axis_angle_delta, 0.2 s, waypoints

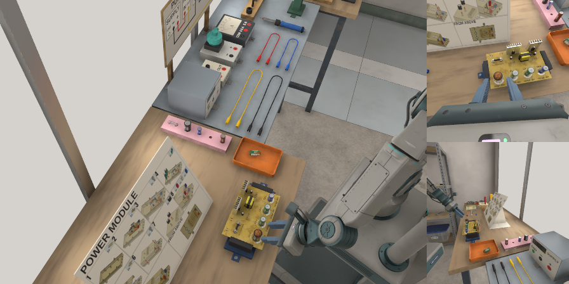R 238 392 116, 62 14 -77, 22 -97 0, 38. Camera 115 844 1140, 35 -46 -82, -76 -65 5

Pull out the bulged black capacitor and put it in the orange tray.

position: 0.8 0.1 -1.4; rotation: 0.89 0.46 -0.02 0.1
